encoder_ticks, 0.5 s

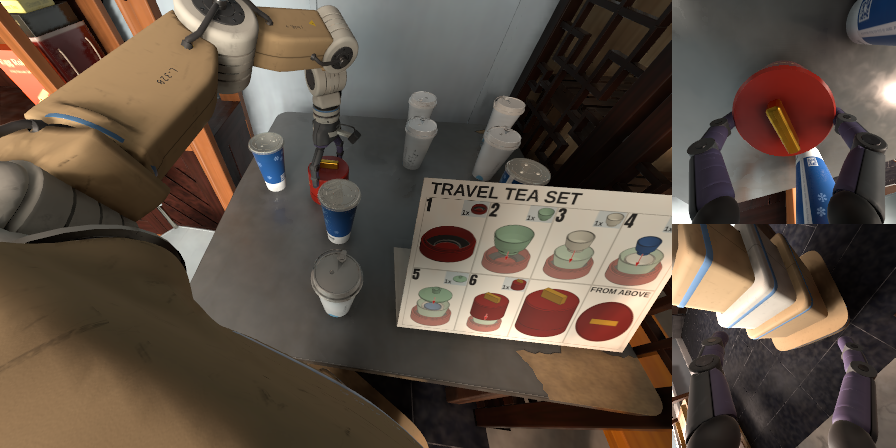R joints 11 65 -30 111 -79 11 150, 172 -284 723, -28 60 -75, 75 -35 -56, 126, tips 0 -74 146, 0 74 147. L joints 106 30 -123 53 -75 25 121, 497 399 847, -1 0 -100, -99 -14 1, 104, tips 0 61 146, 0 -60 147. Torso joints 424. Base. Camera 87 46 1287, 49 39 -78, 62 -78 0
2172,2786,1708,3310,1150,2171,3749,126,0,-74,146,0,74,147,3251,2388,643,2652,1193,2335,3428,104,0,61,146,0,-60,147,424,0,0,2048

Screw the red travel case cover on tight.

2174,2785,1708,3311,1148,2171,3751,126,0,-74,146,0,74,147,3286,2378,535,2709,1287,2388,2862,90,0,23,144,0,-4,139,423,0,0,2048
